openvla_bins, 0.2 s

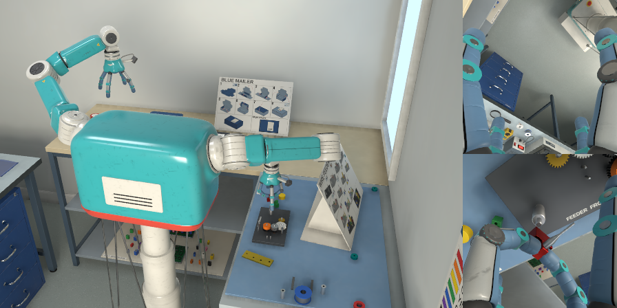R 156 175 1866, 0 87 49, -100 2 -3, 4, tips 0 -8 110, 82 0 120, 0 9 110, -77 0 121. L -465 -266 1868, 0 87 49, 97 12 -22, 126, tips 0 73 123, 73 0 123, 0 -73 123, -73 0 123. Base. Camera 1175, 0 -87 -49

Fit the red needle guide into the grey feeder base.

130 136 107 128 157 145 0 128 128 128 128 128 128 128 128 128 128 128 128 128 128 128 128 128 128 255 128 128 128 128 128 128 128 128 128 128 128 128 128 128 128
